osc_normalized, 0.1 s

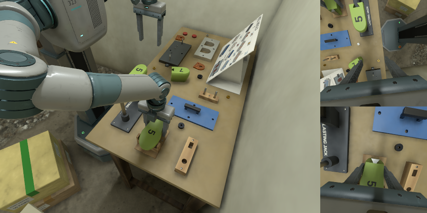R 581 -209 843, 0 0 -100, 100 2 0, 70. L 384 100 1047, 0 0 -100, -100 -1 0, 84. Base. Camera 756 -548 1477, -27 57 -78, 89 46 3

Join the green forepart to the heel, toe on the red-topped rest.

[0.000, 0.000, 0.000, 0.000, 0.000, 0.000, 0.06, 0.000, 0.000, 0.000, 0.000, 0.000, 0.000, -0.31, 0.000, 0.000, 0.000]
